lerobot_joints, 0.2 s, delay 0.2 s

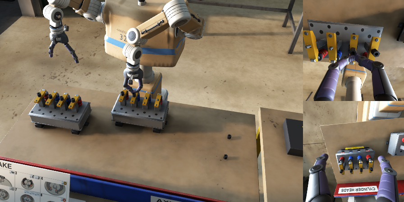R joints 143 42 -116 118 -83 37 69, 322 -306 299, 0 0 -100, 0 100 0, 126, tips 0 -74 146, 0 74 147. L joints 132 -2 -125 109 -42 29 -54, 318 67 184, -2 -1 -100, 25 -97 0, 0, tips 0 8 144, 0 0 143. Torso joints 505. Base. Camera 1322 509 1142, -69 -24 -68, -34 94 1
{"right_j1.pos": 142.8, "right_j2.pos": 42.2, "right_j3.pos": -116.4, "right_j4.pos": 117.7, "right_j5.pos": -83.3, "right_j6.pos": 37.3, "right_j7.pos": 68.7, "right_grip.pos": 100, "right_thumb_x.pos": 0.0, "right_thumb_y.pos": -74.4, "right_thumb_z.pos": 146.1, "right_index_x.pos": 0.0, "right_index_y.pos": 73.7, "right_index_z.pos": 146.7, "left_j1.pos": 132.2, "left_j2.pos": -2.5, "left_j3.pos": -125.0, "left_j4.pos": 109.3, "left_j5.pos": -41.8, "left_j6.pos": 28.7, "left_j7.pos": -54.2, "left_grip.pos": 0, "left_thumb_x.pos": 0.0, "left_thumb_y.pos": 7.5, "left_thumb_z.pos": 143.8, "left_index_x.pos": 0.0, "left_index_y.pos": 0.5, "left_index_z.pos": 142.8, "t1.pos": 504.9, "forward.pos": 0.0, "left.pos": 0.0, "turn_left.pos": 0.0}

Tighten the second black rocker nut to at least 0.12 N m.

{"right_j1.pos": 142.9, "right_j2.pos": 42.5, "right_j3.pos": -116.5, "right_j4.pos": 117.7, "right_j5.pos": -83.4, "right_j6.pos": 37.3, "right_j7.pos": 68.5, "right_grip.pos": 100, "right_thumb_x.pos": 0.0, "right_thumb_y.pos": -74.4, "right_thumb_z.pos": 146.1, "right_index_x.pos": 0.0, "right_index_y.pos": 73.6, "right_index_z.pos": 146.8, "left_j1.pos": 132.0, "left_j2.pos": -2.6, "left_j3.pos": -124.7, "left_j4.pos": 109.3, "left_j5.pos": -42.2, "left_j6.pos": 28.5, "left_j7.pos": -54.0, "left_grip.pos": 0, "left_thumb_x.pos": 0.0, "left_thumb_y.pos": -29.5, "left_thumb_z.pos": 113.8, "left_index_x.pos": 0.0, "left_index_y.pos": 45.5, "left_index_z.pos": 94.2, "t1.pos": 504.8, "forward.pos": 0.4, "left.pos": -0.1, "turn_left.pos": 0.0}
